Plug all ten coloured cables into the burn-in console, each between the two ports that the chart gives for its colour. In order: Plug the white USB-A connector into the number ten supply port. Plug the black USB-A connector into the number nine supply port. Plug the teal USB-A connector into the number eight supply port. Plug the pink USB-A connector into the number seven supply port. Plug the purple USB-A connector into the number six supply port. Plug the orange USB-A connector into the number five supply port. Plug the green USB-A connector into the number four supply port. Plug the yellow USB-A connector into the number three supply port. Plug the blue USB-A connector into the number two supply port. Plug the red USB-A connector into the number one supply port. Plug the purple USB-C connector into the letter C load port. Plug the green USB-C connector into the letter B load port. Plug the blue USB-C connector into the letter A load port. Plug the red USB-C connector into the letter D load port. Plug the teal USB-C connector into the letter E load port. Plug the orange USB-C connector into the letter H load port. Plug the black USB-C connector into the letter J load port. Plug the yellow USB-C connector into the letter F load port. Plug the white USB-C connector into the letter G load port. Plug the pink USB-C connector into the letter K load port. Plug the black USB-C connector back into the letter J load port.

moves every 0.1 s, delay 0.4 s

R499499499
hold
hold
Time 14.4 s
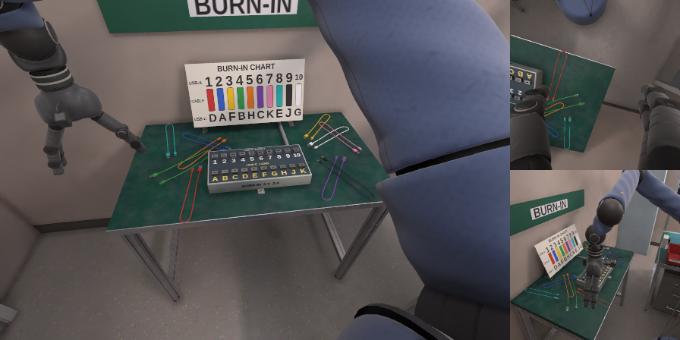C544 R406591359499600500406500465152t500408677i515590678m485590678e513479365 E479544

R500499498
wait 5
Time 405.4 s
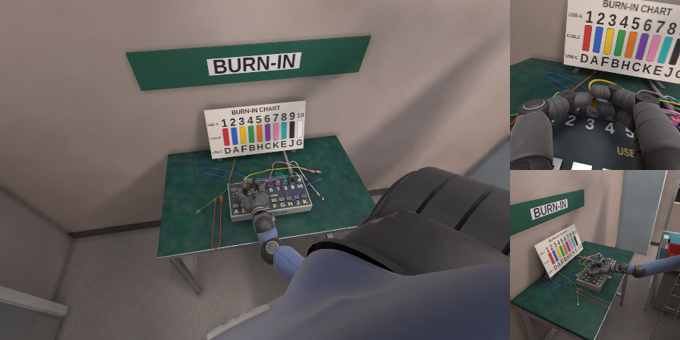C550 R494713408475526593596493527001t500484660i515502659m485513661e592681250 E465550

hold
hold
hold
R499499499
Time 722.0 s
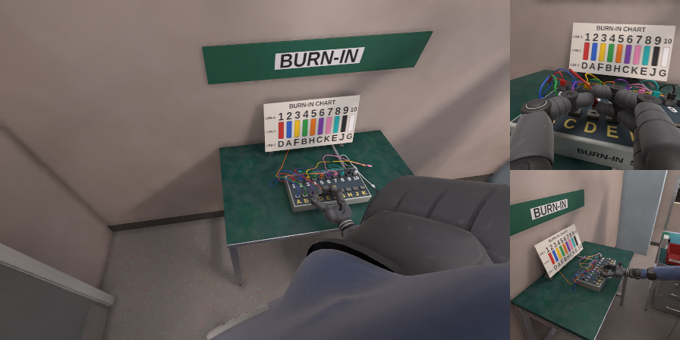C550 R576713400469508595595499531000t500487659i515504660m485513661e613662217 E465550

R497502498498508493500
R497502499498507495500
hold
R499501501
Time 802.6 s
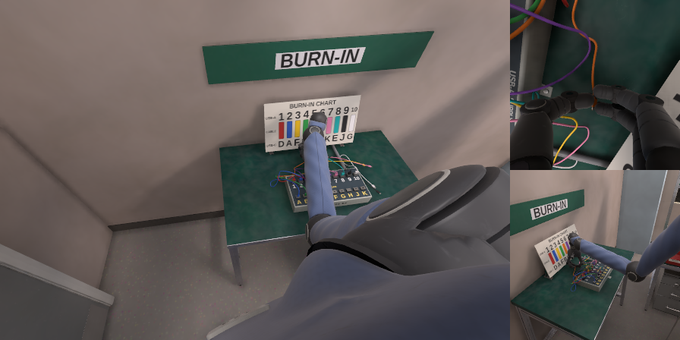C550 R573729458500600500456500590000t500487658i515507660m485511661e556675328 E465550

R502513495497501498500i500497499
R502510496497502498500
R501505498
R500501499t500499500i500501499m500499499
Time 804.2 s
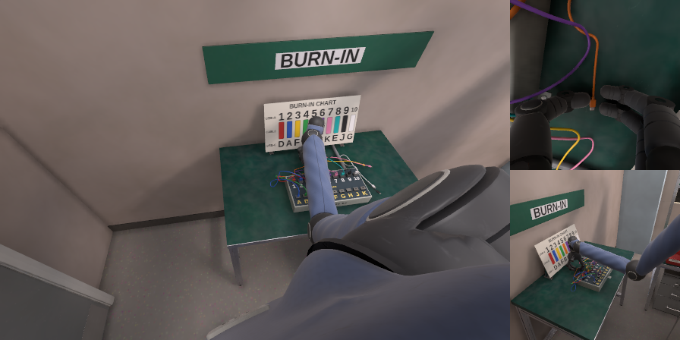C550 R574736456503600494459506591015t500481659i515518660m485518660e558674329 E465550

R500500499499500500500
R500501499
R500498499500500500500
Rm500501501
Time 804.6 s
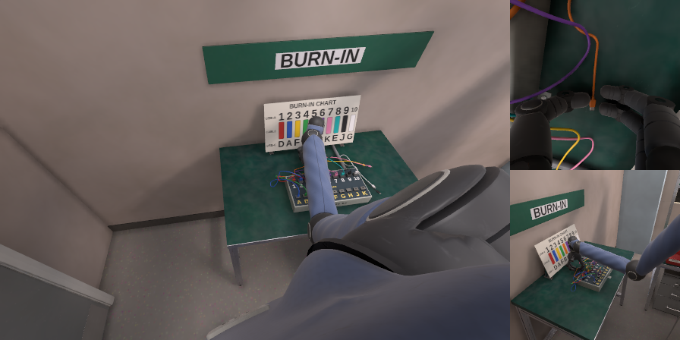C550 R574736456502600494459506591014t500481659i515517660m485517660e558674329 E465550

Rm500501501
hold
hold
hold
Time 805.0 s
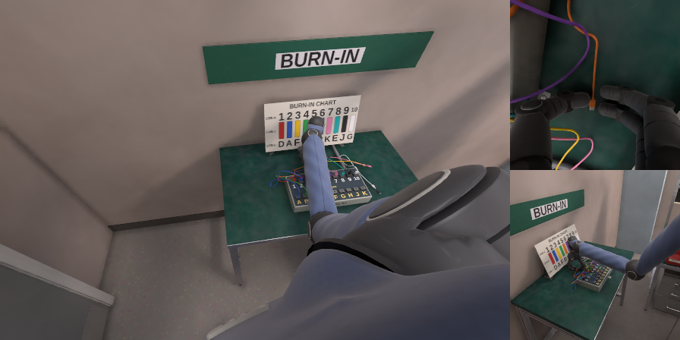C550 R574736456502600494459507591014t500481659i515517660m485517660e558674330 E465550

hold
Rm500501501
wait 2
R500498498500499500500
R500498497500496500500
R500499497500496500500t500505500i500495500m500495500
R500499498500498500500
Rt500505500m500495500
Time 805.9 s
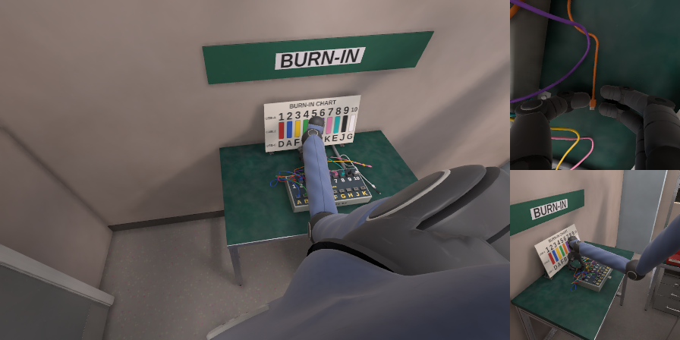C550 R574736456502600494459507591014t500481659i515517660m485517660e558674330 E465550

Rt500504500i500495500m500495500
Rt500504500i500495500m500495500
Rt500498500i500495500m500501500
Ri500495500
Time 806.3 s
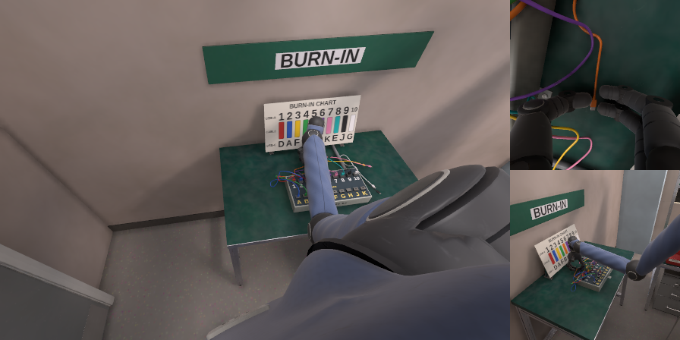C550 R574736455503600494455507589006t500485659i515514660m485514660e558674329 E465550

R500500498i500494500
Ri500495500
Rt500502499i500500499m500499500
R500499499t500505498i500500498m500498499
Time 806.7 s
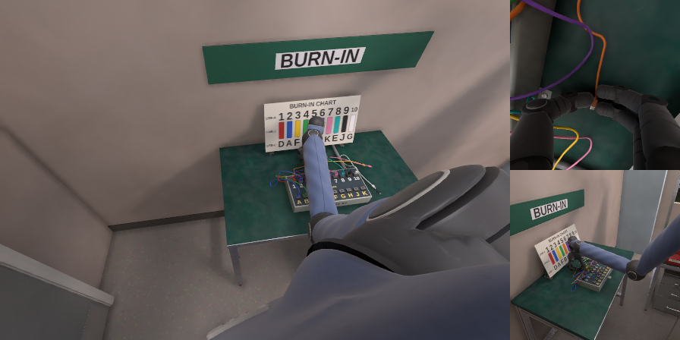C550 R574736456503600494455507589003t500485660i515509660m485512660e558674329 E465550

Ri500499498m500497499
hold
Ri500498499
hold
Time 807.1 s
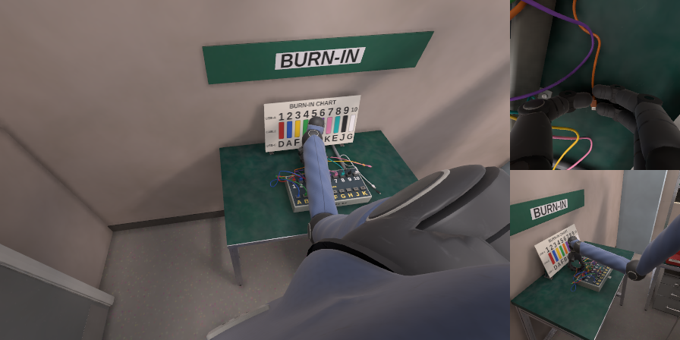C550 R574736455503600494455507589002t500485659i515506660m485513660e558674329 E465550

hold
R500497499
R500494499
R500491499
R500489498t500503498m500497499
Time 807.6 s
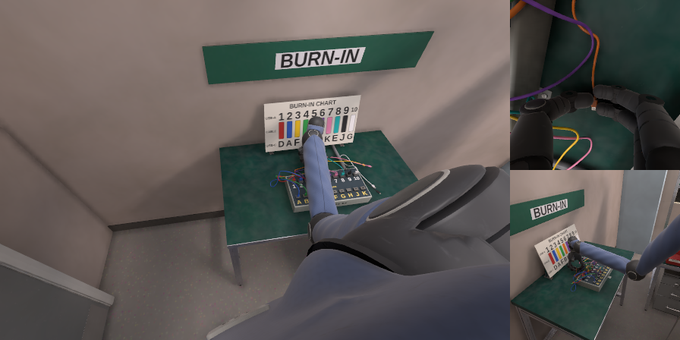C550 R574736456503600494455507589001t500486658i515506659m485512659e558674329 E465550

R499486498t500504498i500497499
R499485499m500496499
R500490499t500505497m500496498
R500496499t500506497i500496498m500495498
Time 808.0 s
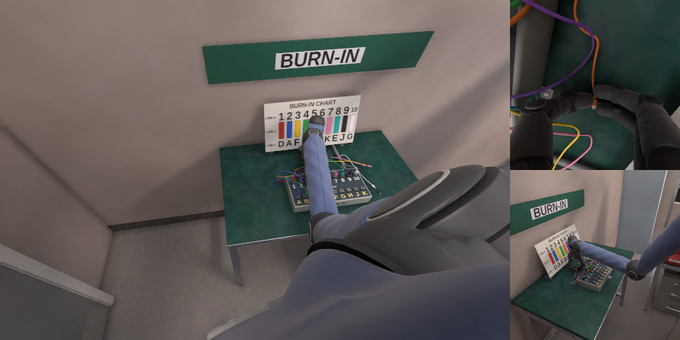C550 R574733455503600494455507589000t500486659i515506659m485512660e558674329 E465550

hold
Rt500507496m500494497
Ri500495498m500493497
R500495498t500508496
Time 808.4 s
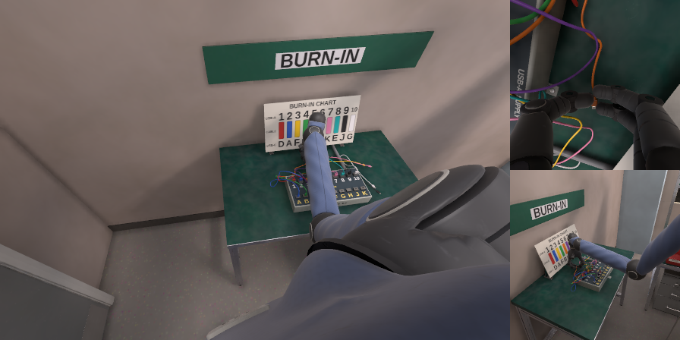C550 R574730455503600494455507589000t500487659i515505660m485512660e559674330 E465550

R500491498
R501484498501502500500i500495497
R502478497501503501500t500508495m500492496
R504472496501503501500
R505468496502504501500
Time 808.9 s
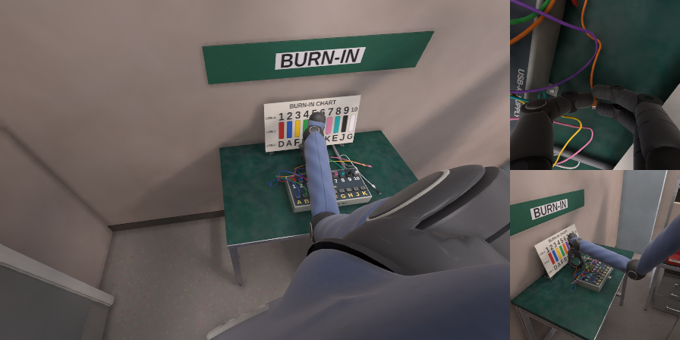C550 R574729455503600494455507589000t500487659i515504660m485513661e559674329 E465550

R508466495503504499500
R511467494503504497500
R517471493503504496500
R521475492504504495500
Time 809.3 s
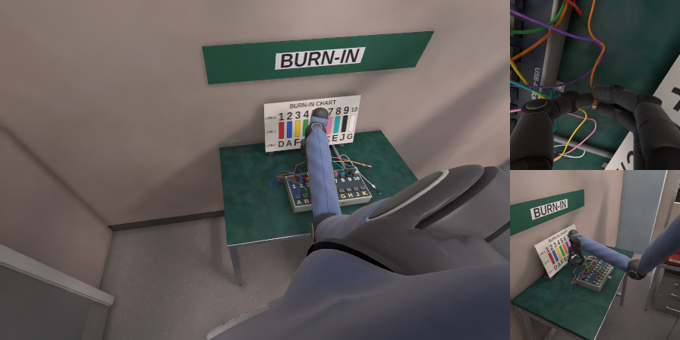C550 R575719454502600496459505591000t500487659i515504660m485513661e561674328 E465550

R524478492504504494500
R526481492503504494500
R527484492502504494500
R526486493501504495500
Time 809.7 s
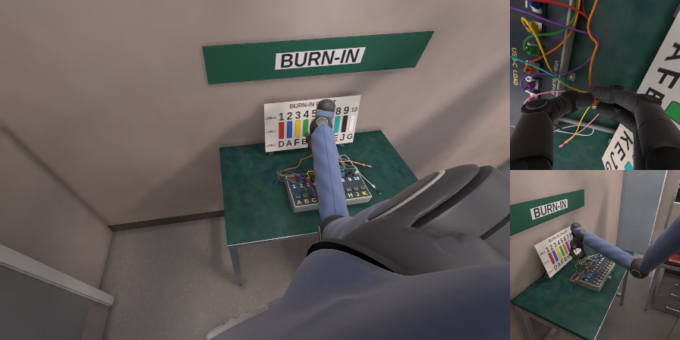C550 R581707452506600501465501593000t500487659i515504660m485513661e569675325 E465550

R523489494501503496500
R517492495501502497500
R511494496500502497500
R507496497
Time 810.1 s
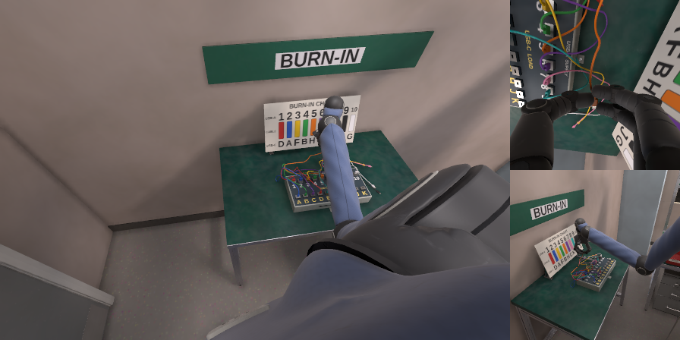C550 R592699450515599505470500595000t500487659i515504660m485513661e581673322 E465550

hold
hold
hold
hold
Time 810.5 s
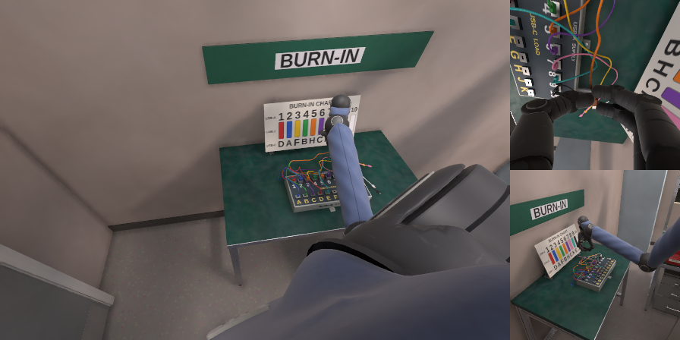C550 R599697448520598505474501596000t500487659i515504660m485513661e586672321 E465550

R501497498501500500500
R504496497
R508494495501501499500
R516491491505504499500
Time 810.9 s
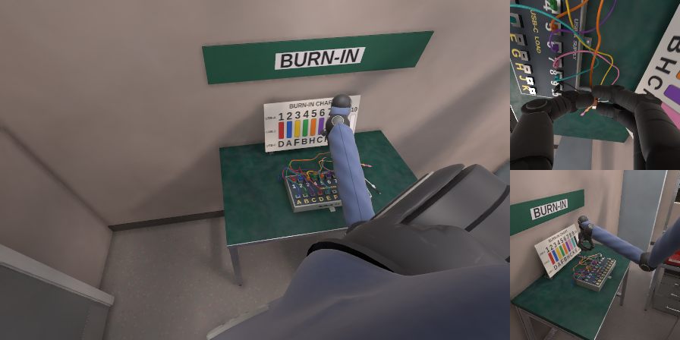C550 R599697448520598505474501596000t500487659i515504660m485513661e586672321 E465550

R523489486510508498500
R524489481520517497500
R522489480529524495500
R518492480533526495500
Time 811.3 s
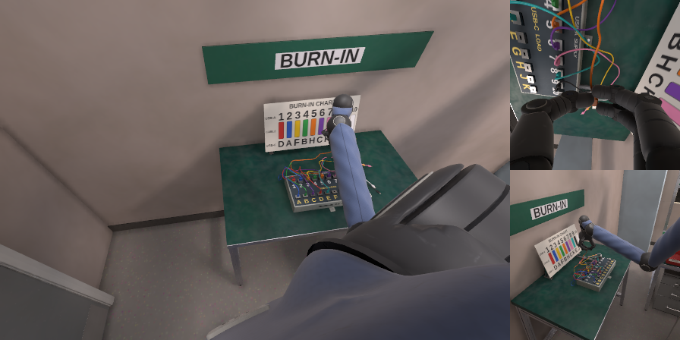C550 R602695447521598506475499597000t500487659i515504660m485513661e588673318 E465550

R514494482533525495500
R511497483534524496500e539492450
R510499483537522498500e521497452
R509500481538520499500e502505450
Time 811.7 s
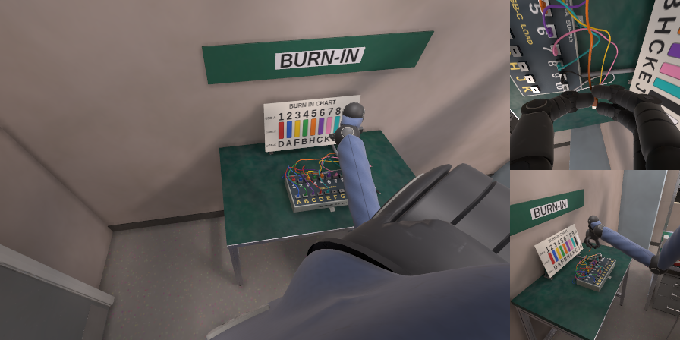C550 R612691441530590531500468595000t500487659i515504660m485513661e597676296 E465550

R507499480535514502500e488510444
R505499481531508504500e480511442
R504501483529505505500e481508446
R505501483527501508500e494499447
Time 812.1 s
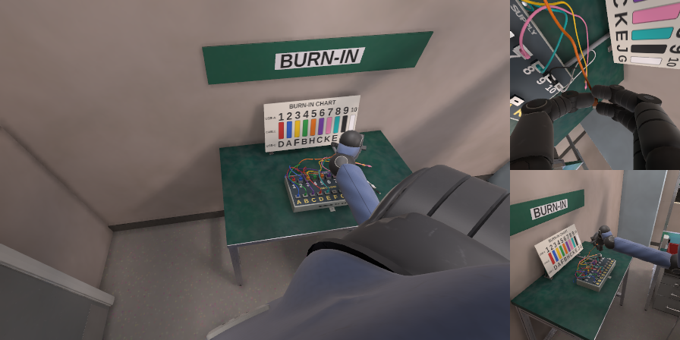C550 R617690435548566558527426562000t500487659i515504659m485513661e608675276 E465550

R505502483525496512500e511488445
R505502482524492516500
R503503481522490519500
R501504481518487523500
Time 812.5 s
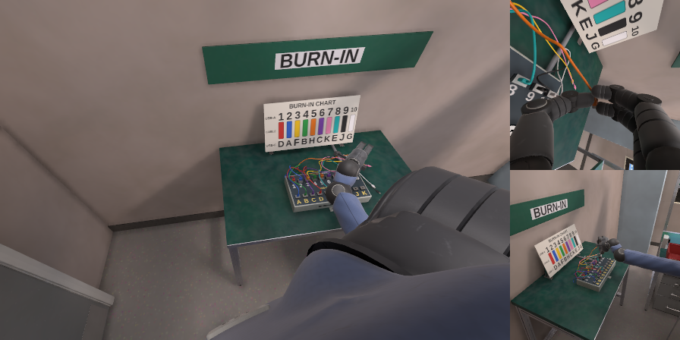C550 R620689429553540575538410521000t500487659i515504659m485513661e602678253 E465550

R500504482514485526500
R499505482512484529500e535469469
R495507483510483533500
R492509483508482536500
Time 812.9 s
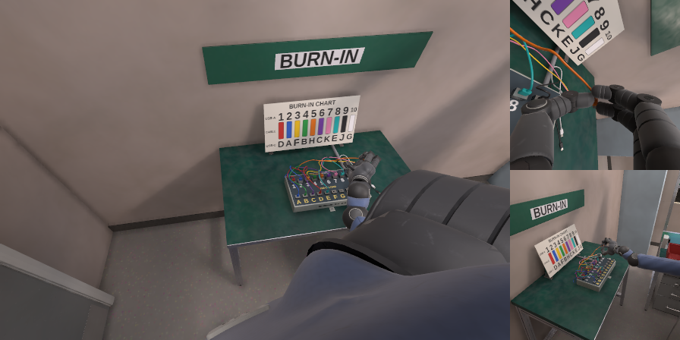C550 R621690423537524590559420497000t500487659i515504659m485513661e609670232 E465550

R487514482506482538500
R482519482505483539500
R481528483503488527500
R484534486501495511500
